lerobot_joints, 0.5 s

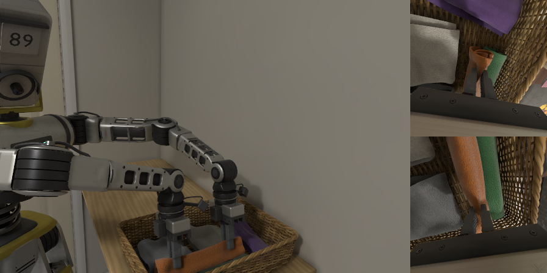R joints 95 -6 -113 66 -86 75 22, 495 46 73, 15 -13 -98, 74 -65 20, 11. L joints 92 25 -109 59 103 -64 -99, 605 172 73, 15 -13 -98, 74 -64 20, 10. Torso joints 442. Base. Camera 738 -522 532, -29 93 -21, 95 30 4
{"right_j1.pos": 95.2, "right_j2.pos": -5.7, "right_j3.pos": -112.6, "right_j4.pos": 65.8, "right_j5.pos": -86.3, "right_j6.pos": 75.4, "right_j7.pos": 22.5, "right_grip.pos": 10, "left_j1.pos": 91.6, "left_j2.pos": 25.2, "left_j3.pos": -108.8, "left_j4.pos": 59.3, "left_j5.pos": 102.7, "left_j6.pos": -64.1, "left_j7.pos": -99.2, "left_grip.pos": 9, "t1.pos": 442.2, "forward.pos": 0.0, "left.pos": 0.0, "turn_left.pos": 0.0}

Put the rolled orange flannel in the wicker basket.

{"right_j1.pos": 93.5, "right_j2.pos": -5.8, "right_j3.pos": -112.1, "right_j4.pos": 65.5, "right_j5.pos": -85.7, "right_j6.pos": 74.3, "right_j7.pos": 22.1, "right_grip.pos": 6, "left_j1.pos": 90.8, "left_j2.pos": 24.9, "left_j3.pos": -109.5, "left_j4.pos": 58.9, "left_j5.pos": 102.2, "left_j6.pos": -65.6, "left_j7.pos": -99.3, "left_grip.pos": 5, "t1.pos": 442.1, "forward.pos": 0.0, "left.pos": 0.0, "turn_left.pos": 0.0}
